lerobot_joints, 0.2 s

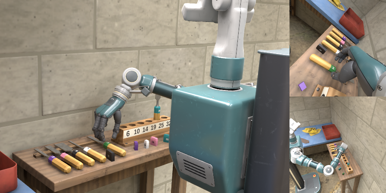R joints 69 37 -60 88 100 -78 -45, 546 -45 49, -1 4 -100, -1 100 4, 38, tips 15 20 125, 24 74 125, 6 73 125, -10 40 66, -22 39 60. Torso joints 554. Base. Camera -448 724 502, 71 -67 -24, -68 -74 5
{"j1.pos": 69.0, "j2.pos": 37.3, "j3.pos": -60.4, "j4.pos": 88.5, "j5.pos": 100.2, "j6.pos": -77.9, "j7.pos": -45.4, "grip.pos": 40, "thumb_x.pos": 15.0, "thumb_y.pos": 20.1, "thumb_z.pos": 124.6, "index_x.pos": 23.9, "index_y.pos": 73.7, "index_z.pos": 125.0, "middle_x.pos": 6.5, "middle_y.pos": 73.3, "middle_z.pos": 125.3, "ring_x.pos": -9.8, "ring_y.pos": 40.3, "ring_z.pos": 65.9, "little_x.pos": -21.5, "little_y.pos": 39.4, "little_z.pos": 59.6, "t1.pos": 554.3, "forward.pos": 0.0, "left.pos": 0.0, "turn_left.pos": 0.0}

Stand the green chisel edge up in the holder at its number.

{"j1.pos": 67.1, "j2.pos": 37.8, "j3.pos": -60.9, "j4.pos": 89.1, "j5.pos": 98.6, "j6.pos": -76.2, "j7.pos": -45.9, "grip.pos": 31, "thumb_x.pos": 15.0, "thumb_y.pos": 27.1, "thumb_z.pos": 124.7, "index_x.pos": 23.9, "index_y.pos": 68.7, "index_z.pos": 125.0, "middle_x.pos": 6.5, "middle_y.pos": 67.8, "middle_z.pos": 125.3, "ring_x.pos": -9.9, "ring_y.pos": 40.3, "ring_z.pos": 65.5, "little_x.pos": -21.3, "little_y.pos": 39.5, "little_z.pos": 59.7, "t1.pos": 554.3, "forward.pos": 0.0, "left.pos": -0.1, "turn_left.pos": 0.0}
